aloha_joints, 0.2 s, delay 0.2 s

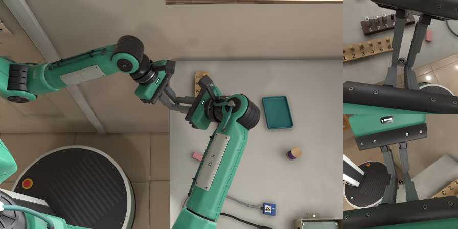R joints 25 33 -26 93 -89 93 -79, 518 -169 104, -25 75 -61, 94 33 1, 17. L joints 19 -6 -39 99 24 -83 155, 511 -152 89, 21 -57 -79, -94 -34 0, 15. Torso joints 719. Camera 270 -414 870, 25 28 -92, 74 -67 0
[0.324, -0.107, -0.680, 1.720, 0.419, -1.440, 2.709, 0.13, 0.428, 0.575, -0.456, 1.625, -1.545, 1.620, -1.375, 0.16, 0.719]

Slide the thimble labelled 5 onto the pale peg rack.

[0.325, -0.107, -0.680, 1.721, 0.420, -1.443, 2.709, 0.09, 0.429, 0.573, -0.439, 1.625, -1.544, 1.638, -1.372, 0.27, 0.718]
